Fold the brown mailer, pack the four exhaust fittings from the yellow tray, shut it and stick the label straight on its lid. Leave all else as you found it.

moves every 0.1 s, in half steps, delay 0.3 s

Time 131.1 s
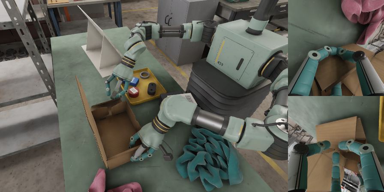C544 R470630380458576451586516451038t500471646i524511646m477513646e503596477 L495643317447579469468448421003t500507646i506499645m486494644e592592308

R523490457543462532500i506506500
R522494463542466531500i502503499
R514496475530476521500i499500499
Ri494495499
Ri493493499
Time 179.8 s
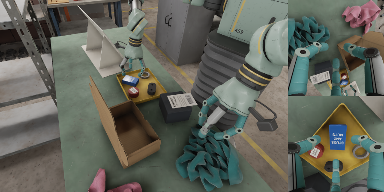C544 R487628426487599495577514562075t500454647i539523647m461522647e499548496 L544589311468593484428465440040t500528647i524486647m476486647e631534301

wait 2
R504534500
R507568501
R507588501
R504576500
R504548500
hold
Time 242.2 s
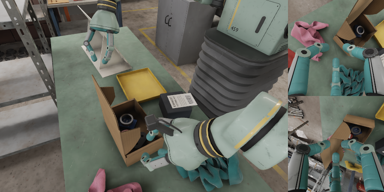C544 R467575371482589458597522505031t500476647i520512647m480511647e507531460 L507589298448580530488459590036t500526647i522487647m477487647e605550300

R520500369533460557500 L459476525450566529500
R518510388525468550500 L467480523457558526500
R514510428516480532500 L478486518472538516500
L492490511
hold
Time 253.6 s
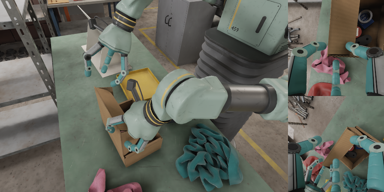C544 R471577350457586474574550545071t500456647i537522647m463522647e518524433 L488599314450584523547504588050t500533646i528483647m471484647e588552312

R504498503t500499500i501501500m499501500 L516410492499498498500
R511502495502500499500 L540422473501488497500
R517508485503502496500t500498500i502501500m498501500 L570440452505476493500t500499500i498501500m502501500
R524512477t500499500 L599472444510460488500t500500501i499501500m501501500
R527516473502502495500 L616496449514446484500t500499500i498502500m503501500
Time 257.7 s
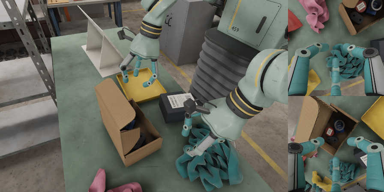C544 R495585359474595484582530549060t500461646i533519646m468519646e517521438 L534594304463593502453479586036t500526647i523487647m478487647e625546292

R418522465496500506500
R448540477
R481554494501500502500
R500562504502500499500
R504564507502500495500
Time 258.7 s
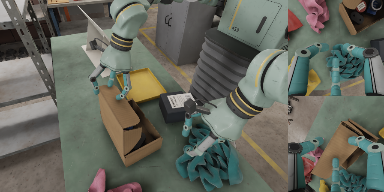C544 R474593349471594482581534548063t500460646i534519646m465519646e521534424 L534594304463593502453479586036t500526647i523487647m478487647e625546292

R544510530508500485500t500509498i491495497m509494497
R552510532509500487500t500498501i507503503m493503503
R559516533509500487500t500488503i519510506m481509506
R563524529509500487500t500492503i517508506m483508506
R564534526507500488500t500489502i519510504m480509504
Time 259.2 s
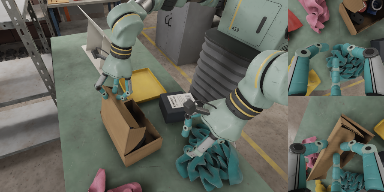C544 R478599351480597488583523550026t500473643i515510640m485510641e522537422 L534594304463593502453479586036t500526647i523487647m478487647e625546292

R560540522507500488500t500495501
R549544518t500491500i514507501m485507500
R538542513t500494499i504502499m489505499
R529540508t500493499i502501499m490505498
R523538506t500499499m498501499
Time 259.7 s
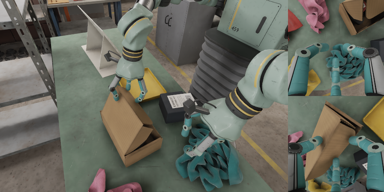C544 R490605357489599494585513551073t500456647i539522647m462522648e518537428 L533594304463593502453479586036t500526647i523487647m478487647e625546292

R516528505t500509499i492495499m511495499
Ri492495499
Rm510495500
Rt500508500i495496500m506496500
Rt500508500i495496500m505496500
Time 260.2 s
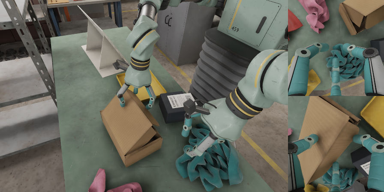C544 R495612358490599495585511551085t500450646i542525646m455526646e517540429 L534594304463593502453479586036t500526647i523487647m478487647e625546292

Rt500508499i495496499m505496499
Rt500508499i495496499m505496499
Rt500508499i495496499m505496499
hold
R500502504496500506500t500504500i499498500m501499500
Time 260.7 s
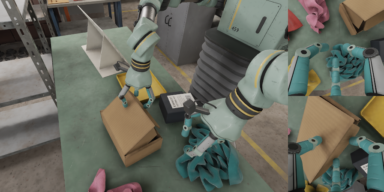C544 R496613358490599495585511551066t500457646i534521646m466521646e517540429 L534594304463593502453479586036t500526647i523487647m478487647e625546292

R500504504493500512500t500500501i503500501m497501501
R500506504489500519500
R498508505487500520500t500501500i501499501m499499501
R497508504487500520500t500506499i493495499m507495499
R497510504487500520500
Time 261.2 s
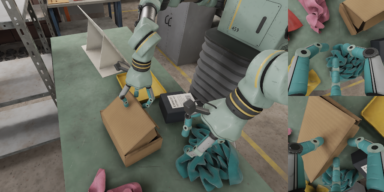C544 R495614358487599492585515551060t500461647i531520646m468520646e516540431 L534594304463593502453479586036t500526647i523487647m478487647e625546292

R499510503487500520500t500506498i493495498m508495498
R499510503487500520500t500506499i494495499m506495499
R499510503487500520500t500506499
R501510502487500520500m504496499
Rt500505499i496496499m504496499
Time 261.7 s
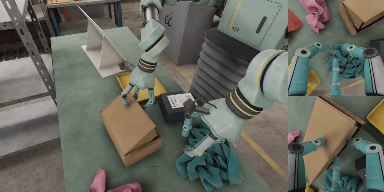C544 R495615358474595485582530549052t500464646i528518646m472518646e514539435 L534594304463593502453479586036t500526647i523487647m478487647e625546292

Rt500505499i496496499m504496499
hold
Rt500505499
Rm503497499
hold
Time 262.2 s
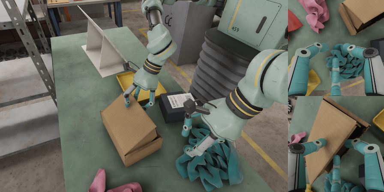C544 R494617357464591478578542546044t500467646i524516645m476515645e513540437 L534594304463593502453479586036t500526647i523487647m478487647e625546292

R504506504496500506500m501497500
R508518507493500512500t500502500i501499500m498499500
R513530509489500519500t500500501i504501501m495501501
R514534511488500521500t500499501i506501502m494502502
R515528508490500516500t500496501i509502502m491503502
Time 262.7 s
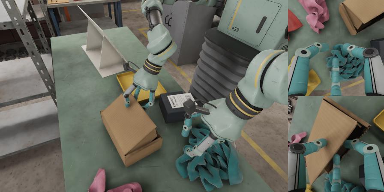C544 R494617357463590478578543546041t500468646i523515645m478515645e513540437 L534594304463593502453479586036t500526647i523487647m478487647e625546292

R512520507496500504500t500498500m494501501e501508497
R510510506500500496500t500494500i510502500m491502500e502504495
R507504505505500491500t500498500i506500500m495500500e502504495
R507502505506500490500t500494500i510502500m491502500e501506497
R507502505506500490500i506501500m494501500e502506495
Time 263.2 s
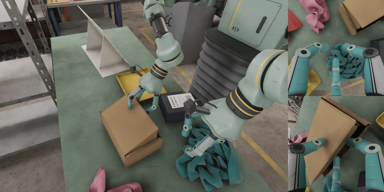C544 R497623359454584472572554543055t500464647i530519647m470519647e512542438 L534594304463593502453479586036t500526647i523487647m478487647e625546292

R508502507506500490500t500493499i508503499m491503499
R508502507505500488500
R511504508507500488500t500493500i502502500m498502500
R512508510508500485500t500494500i500502500
R515516513510500484500i499501500
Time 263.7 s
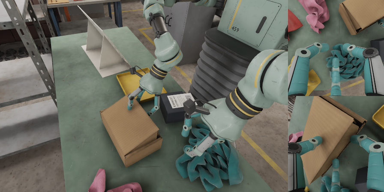C544 R498624360459588476576547545075t500455646i541522647m459522646e512542438 L533594304463593502453479586036t500526647i523487647m478487647e625546292

R518522513511500481500
R517528512510500484500t500502500i499500500
R514530511507500488500t500504500
R511532508t500505500
R508530507502500495500t500506501
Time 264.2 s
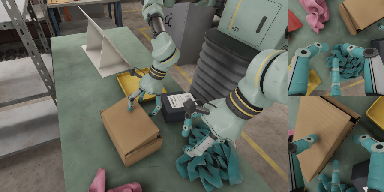C544 R501626361468593481580538547083t500447646i541524646m459523647e512543437 L534594304463593502453479586036t500526647i523487647m478487647e625546292

R504522504t500507501
R503512505
Rt500506500
R500504504502500499500t500506500
hold
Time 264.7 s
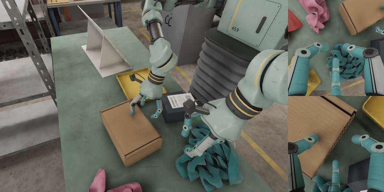C544 R503632362473595484582531548081t500450647i541524646m459523647e513548437 L534594304463593502453479586036t500526647i523487647m478487647e625546292

Rt500507499
R503504505
hold
R503498505t500507500i496497500m505498500
R499478503t500511500
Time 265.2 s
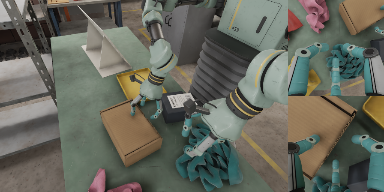C544 R503632362472595483581532548079t500452647i541524646m459523647e513548436 L534594304463593502453479586036t500526647i523487647m478487647e625546292

R495454503i496498500
R487434504500498500500t500505500i496498500m504498500
R478422513498494501500t500502500i496498500m504498500
R467420532496486504500t500503499m504498499
R458420550495480507500t500510498i490494498m510494498
R451422562493474508500t500502500i497498500m503498500
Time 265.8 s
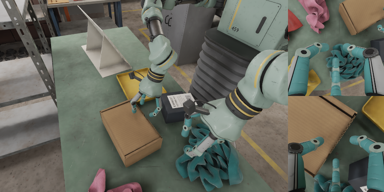C544 R502627362473595484582531549066t500462647i537521646m463521647e512544437 L533594304463593502453479586036t500526647i523487647m478487647e625546292

R451428562493474508500t500497501i500500501m499500501
R467450545
R484472526497490504500
R497490508i501501500m499501500
hold
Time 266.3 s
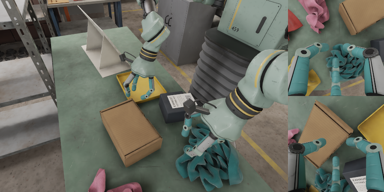C544 R493612370472593477573537558054t500465646i530517646m470517646e508535452 L533594304463593502453479586036t500526647i523487647m478487647e625546292

hold
hold
B495501506
B484504521
B469506540
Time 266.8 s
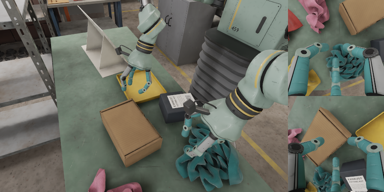C544 R491609373472592474570538561060t500462647i533519647m467519647e508533456 L534594304463593502453479586036t500526647i523487647m478487647e625546292

B458508553
B455509557
B460509551
B472506536
B487502517
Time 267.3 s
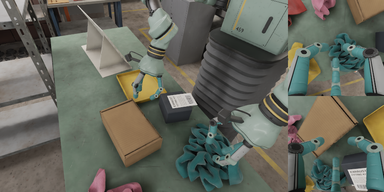C544 R506610363475593472564538567060t500462647i533519647m467519647e516532448 L555595299463593499445480581036t500526647i523487647m478487647e650545296

hold
hold
hold
hold
hold
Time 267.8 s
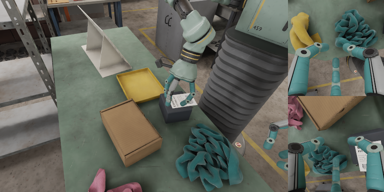C544 R527609355477592469556538573060t500462647i533519647m467519647e527534439 L582594296463593495437479575036t500526647i523487647m478487647e674546303

hold
hold
hold
hold
hold
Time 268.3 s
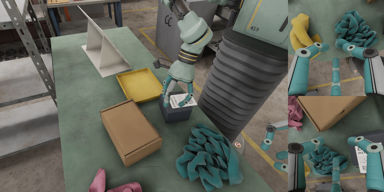C544 R528608355477592469556539574060t500462647i533519647m467519647e527533439 L584593296463593494437479575036t500526647i523487647m478487647e676546303

hold
hold
hold
L498500505
L491504509501502502500
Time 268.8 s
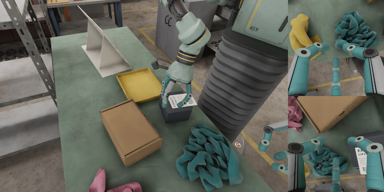C544 R527609354477592469556538574060t500462647i533519647m467519647e527533439 L582594296463593495437479575036t500526647i523487647m478487647e675546303

L486508516502506504500
L481512525503510505500
L475518535504514509500e485512501
L469524545505516511500e485514501
L462530554507518514500e480520501
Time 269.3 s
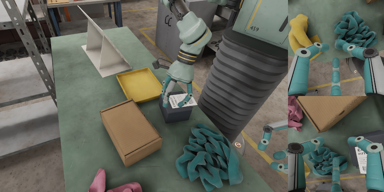C544 R527609355477592469556538574060t500462647i533519647m467519647e527533439 L581595297462592496438478576036t500526647i523487647m478487647e674547303

L458532563508520516500e480524501
L453536572512522519500e479528502
L451538585513524522500e477532503
L447538596517526525500e475536503
L448536606520524528500e471544505
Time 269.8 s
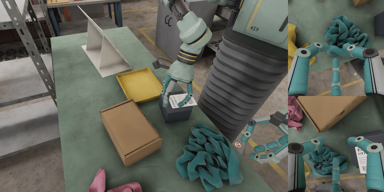C544 R527609355477592469556538574060t500462647i533519647m467519647e527533439 L575600305455589504449471581036t500526647i523487647m478487647e672549303

L450534614524524530500e474546506
L451532622528522533500e477548507
L455526625531520536500e471552510
L459520630534516537500e472556512
L464512630537512538500e473558513
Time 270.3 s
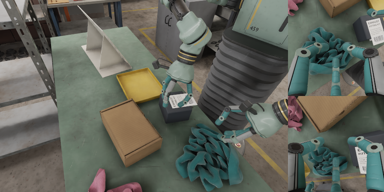C544 R527609355477592469556538574060t500462647i533519647m467519647e527533439 L564608325443579523469454583036t500526647i523487647m478487647e668556303

L468506630539508539500e478564515
L473498625541502538500e478566518
L478494618543498537500e478568520
L484490606544492534500e482570522
L490486597545488533500e484572526
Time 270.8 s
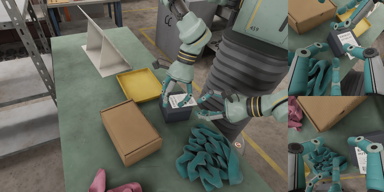C544 R527609355477592469556538574060t500462647i533519647m467519647e527533439 L554612354428551548495428569036t500526647i523487647m478487647e662569306

L493484584545482531500e486572527
L499484574546478529500e488574530
L502488562543472523500e489574532
L506492548541470520500e493574535
L509498536538466514500e495570534
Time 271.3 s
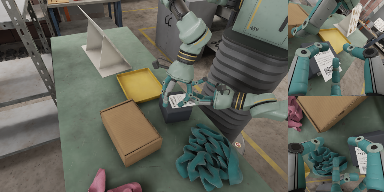C544 R527609355477592469556538573060t500462647i533519647m467519647e527533439 L551610372418520554509412547036t500526647i523487647m478487647e659579309

L514504524535464512500e495566536
R501498502 L518510518533464508500e497562535
L521518512529462505500e498560537
L525522505526464503500e500554536
L528526502521464498500e500550536
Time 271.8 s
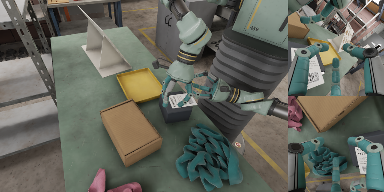C544 R527609355477592469556538573060t500462647i533519647m467519647e527533439 L552609381406493534514403521036t500526647i523487647m478487647e658595317

L531528500518466496500e501546533
L532530502517466494500e501544533
L534530501514468493500e501540533
L534528501512472492500e502536530
L532528502507474492500e504532527
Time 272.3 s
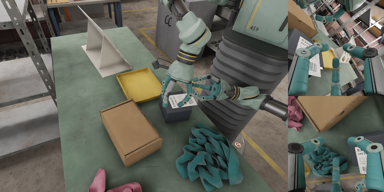C544 R527609355477592469556538573060t500462647i533519647m467519647e527533439 L556613381401489511512401508036t500526647i523487647m478487647e658604323

L530526503505478491500e503528523
L528522502505480491500e502522521
L525518501503484492500e502518517
L521514503504486494500e501514515
L517510503502490495500e501512511
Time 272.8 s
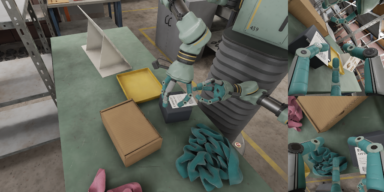C544 R527609355477592469556538573060t500462647i533519647m467519647e527533439 L562620380401495490505400502036t500526647i523487647m478487647e659611329

L513506503e499508507
L510504502499496498500e499504503
Le498500501
L503498501
hold
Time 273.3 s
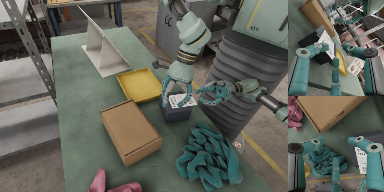C544 R527609355477592469556538573060t500462647i533519647m467519647e527533439 L567623380402500481500400500036t500526647i523487647m478487647e660615332

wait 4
L503496501
hold
hold
L503498501
hold
hold
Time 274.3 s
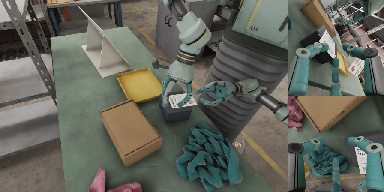C544 R527609355477592469556538573060t500462647i533519647m467519647e527533439 L567623380402500480500400500036t500526647i523487647m478487647e660615332

L491522500t500499500i499501500m501501500
L479542499t500496499i494503498m505504498
L470544497t500497500i497502500m503502500
L464528495t500497499i497502499m503502499
L464512495502500499500t500494498i493504497m507504497
L466504495t500496500i497502500m503502500
L478502495i498501501
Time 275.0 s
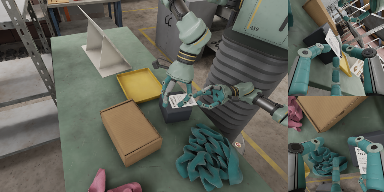C544 R527609355477592469556538573060t500462647i533519647m467519647e527533439 L564629380402500480500400500029t500523646i519489646m481489646e659616333

L488500499t500502501i502499501m499499501
Lt500497499i495503498m505503498
Lt500499500i498501500m501501500
L501498502t500495499i494503498m506503498
Lt500498501i499501502m501500502
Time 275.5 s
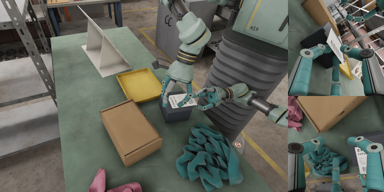C544 R527609355477592469556538573060t500462647i533519647m467519647e527533439 L558631378402500480500400500022t500520646i516491646m484491646e655615334

Lt500497501i498501502m502501502
Lt500498501i499501502m501501502
Lt500496500i496502500m504502500
Lt500495500i495503500m505503500
Lt500495500i495503500m505503500
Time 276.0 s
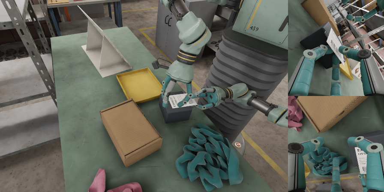C544 R527609355477592469556538573060t500462647i533519647m467519647e527533439 L558631379402500480500400500013t500515646i512493647m488493647e655615334

Lt500496500i495503500m505503500
Lt500499500i498501499m502501499
Lt500496498i494504496m506504496
Lt500492495i489506492m511506492
Lt500489494i486508491m513508491
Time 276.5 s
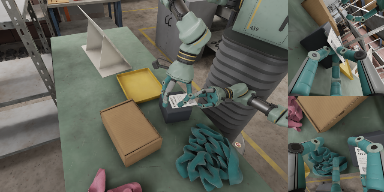C544 R527609355477592469556538573060t500462647i533519647m467519647e527533439 L558631379402500480500400500002t500510647i507496648m493496648e655615334

Lt500490494i487507491
Lt500490495m513507492
Li487507492
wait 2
L503498501
hold
L504498500
hold
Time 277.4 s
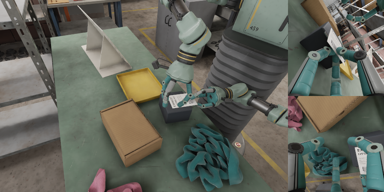C544 R527609355477592469556538573060t500462647i533519647m467519647e527533439 L558631379402500480500400500000t500509646i506497646m494497646e655615334

hold
R459496516494502505500t500505500i495497500m505497500 L504480500
R417496530487504511500 L504462500
R379496544481504516500t500505500 L504442500
R367496548479504517500t500505500i495497500m505497500 L504430503e487478482
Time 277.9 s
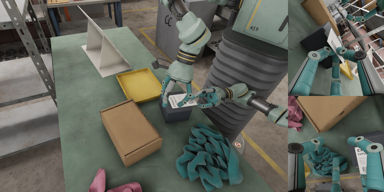C544 R527609355477592469556538573060t500462647i533519647m467519647e527533439 L558631379402501480500400500000t500509646i506497646m494497646e655615334

R364496550478504518500t500501500i499499500m501499500 L500408504e479472479
R365496547478506518500t500507498i491495497m509495497 L493394499e471466478
R367496546478506520500t500503500i498499500m502499500 L464414482500494500500e458466487
R367496546480506519500t500507498i491495497m509495497 L429450466503488496500
R367496546480504519500t500499501i502501501m498501501 L403480452504484494500
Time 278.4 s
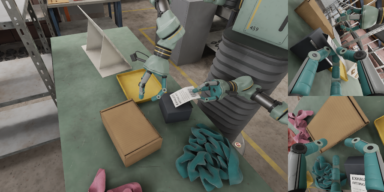C544 R499608364466584457553555565043t500470646i525515646m474515646e520538456 L558616378402501480499400500000t500509646i506497646m494497646e653611331

R373496545479504517500m498501501 L388492446503482492500
R410496534 L387496444503482492500
R452496520 L387496444503482492500
L389496443505482491500e422460523
R503496501499502503500 L389496443505482491500e419456527
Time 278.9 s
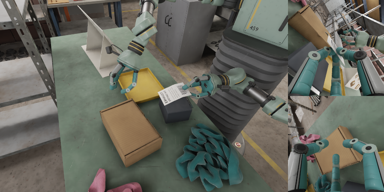C544 R474608371456573449548568556038t500472646i523513646m477513646e518544467 L542610371404504472496400498000t500509646i506497646m494497646e643607332

R506496499 L389496443505482491500
L387496444504482489500
L387496444504482489500
L389498448504482489500
L395514469503484492500
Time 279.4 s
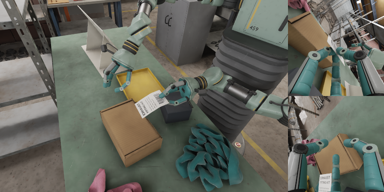C544 R470608373454571447547570554040t500472647i524514646m476514646e518546469 L516610357410511459490401494000t500509646i506497646m494497646e624598339

L409528492502488495500
L439528508
hold
hold
L503498501502500499500
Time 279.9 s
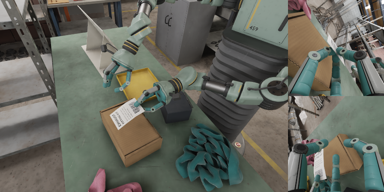C544 R470608373454571447547570553040t500472647i524514646m476514646e518546469 L496613351415517450486401491000t500509646i506497646m494497646e611592350

hold
hold
hold
hold
L504496500
